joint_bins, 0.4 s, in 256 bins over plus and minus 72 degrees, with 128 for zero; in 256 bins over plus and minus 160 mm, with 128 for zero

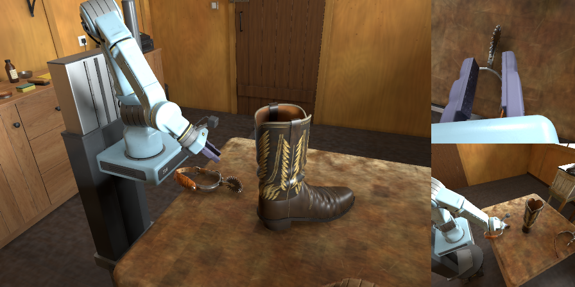R joints 73 24 41 131 74 26 40, 476 -180 142, 68 25 -69, 36 -93 1, 27. Torso joints 494. Base. Camera 844 -894 605, -41 79 -46, 90 43 -5

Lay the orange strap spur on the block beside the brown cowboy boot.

136 135 129 132 124 129 117 95 128 128 128 128
